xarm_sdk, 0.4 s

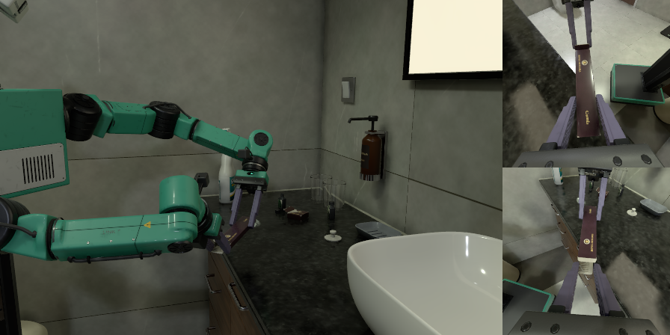R 444 237 842, -16 73 -67, 98 21 0, 28. L 411 392 846, 13 -63 -77, -98 -20 0, 38. Camera 930 -477 1186, -48 85 -19, 87 49 0
right.set_servo_cartesian([443.7, 236.8, 841.6, -179.7, -48.3, 101.7])
right.set_gripper_position(294)
left.set_servo_cartesian([411.3, 392.4, 846.1, 179.7, -40.0, -78.2])
left.set_gripper_position(402)

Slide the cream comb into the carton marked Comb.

right.set_servo_cartesian([443.8, 235.5, 841.7, -180.1, -48.4, 102.1])
right.set_gripper_position(400)
left.set_servo_cartesian([411.5, 391.8, 846.4, 179.7, -40.1, -78.2])
left.set_gripper_position(366)
